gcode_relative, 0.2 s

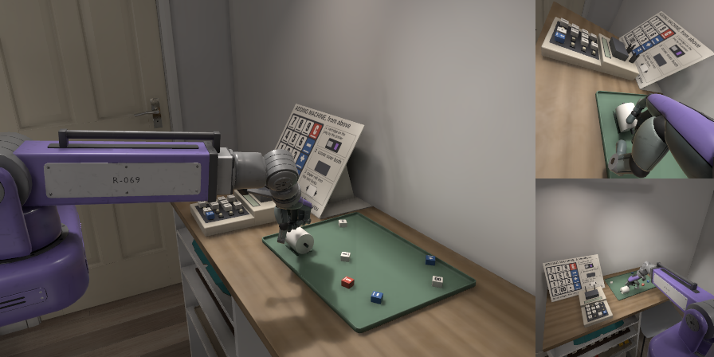R 589 -5 70, -4 -3 -100, 69 73 -5, 15, tips 17 24 104, 17 72 106, 6 36 87, -8 31 78, -18 32 70. Base. Camera 163 -818 558, 40 85 -34, 90 -44 -4

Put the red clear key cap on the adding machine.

G91 G1 X20.4 Y-49.8 Z-0.3 A-0.2 B-1.8 C-8.2 S14.8
